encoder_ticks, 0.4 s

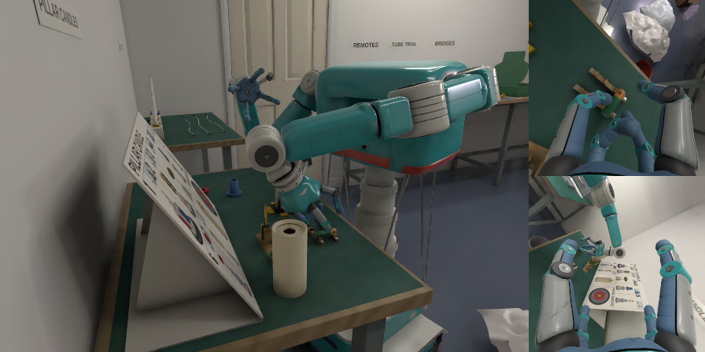R joints 31 22 16 132 88 -79 57, 410 -159 267, 35 93 -7, 90 -32 31, 126, tips 0 -73 123, 72 0 123, 0 72 123, -72 0 123. L joints 90 30 -88 47 -69 111 -163, 505 220 40, -54 16 -83, -79 25 56, 14, tips 0 44 123, 18 0 123, 0 17 79, -18 0 123. Torso joints 345. Camera 941 646 366, -54 -77 -34, -82 58 -3
2399,2302,2228,3548,3048,1146,2694,126,0,-73,123,72,0,123,0,72,123,-72,0,123,3070,2395,1045,2584,1263,3311,189,14,0,44,123,18,0,123,0,17,79,-18,0,123,345

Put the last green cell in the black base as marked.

2399,2302,2228,3548,3048,1146,2694,126,0,-73,123,72,0,123,0,72,123,-72,0,123,3050,2379,1039,2563,1251,3293,175,14,0,44,123,18,0,123,0,17,79,-19,0,123,345
